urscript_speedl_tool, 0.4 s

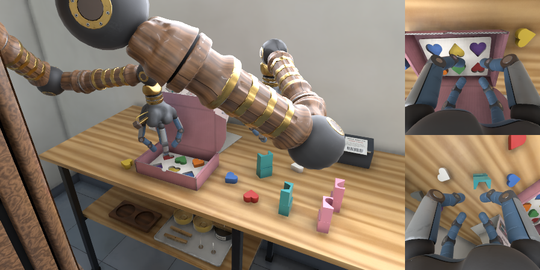R 212 480 903, 0 100 0, -87 0 48, 55, tips 0 -38 179, 37 0 179, 0 37 179, -37 0 179. L -168 532 932, 6 100 4, -96 7 -28, 55, tips 0 37 178, 37 0 179, 0 -37 178, -37 0 179. Base. Camera 1425, -2 47 88, 100 4 0

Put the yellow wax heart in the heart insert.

speedl(in_tool([0.000, 0.001, -0.001, 0.00, 0.00, 0.00]), a=5) # right
rq_move(182) # right
set_thumb([0.000, 0.000, 0.000]) # right
set_index([0.000, 0.000, 0.000]) # right
set_middle([0.000, 0.000, 0.000]) # right
set_ring([0.000, 0.000, 0.000]) # right
speedl(in_tool([-0.080, 0.235, -0.020, 0.04, 0.16, 0.05]), a=5) # left
rq_move(182) # left
set_thumb([0.000, 0.000, 0.000]) # left
set_index([0.000, 0.000, 0.000]) # left
set_middle([0.000, 0.000, 0.000]) # left
set_ring([0.000, 0.000, 0.000]) # left
set_base([0.000, 0.000, 0.000])
